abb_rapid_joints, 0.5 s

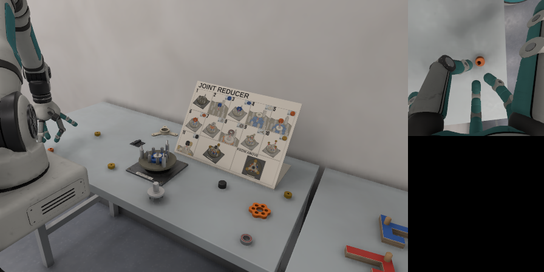R joints -51 36 106 0 39 -61, 392 405 52, 0 0 -100, -37 93 0, 30, tips 0 -23 147, 110 -35 132, 14 18 146, -13 19 146, -113 -37 129. Torso joints 664. Base. Camera -175 -571 565, 79 43 -43, 50 -86 5
MoveAbsJ [-50.6,35.6,105.7,0.0,38.6,-61.4], vmax, fine, tool0;
g_MoveTo 29.8;
Set_thumb [0.0,-23.1,146.7];
Set_index [110.2,-35.4,131.7];
Set_middle [13.5,18.3,146.2];
Set_ring [-13.1,18.7,146.1];
Set_little [-112.9,-36.6,129.0];
Set_torso [664.4];
Set_base [0.0,0.0,0.0];

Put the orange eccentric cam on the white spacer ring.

MoveAbsJ [-51.1,38.4,107.0,0.5,34.3,-60.3], vmax, fine, tool0;
g_MoveTo 30.1;
Set_thumb [0.0,-23.5,146.5];
Set_index [113.7,-36.5,128.1];
Set_middle [13.2,18.5,146.2];
Set_ring [-13.7,19.4,146.4];
Set_little [-113.2,-36.7,128.8];
